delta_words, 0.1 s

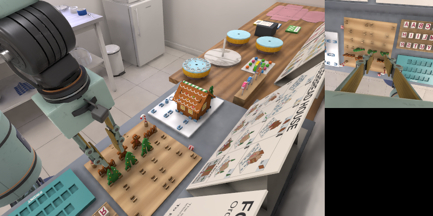R -173 449 322, 8 99 8, -68 11 -73, 44. Base. Camera 1494, -4 67 74, 100 6 0

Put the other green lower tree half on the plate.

R left 16 down 19 near 16 tipnear 1 tipleft 1 B500500500
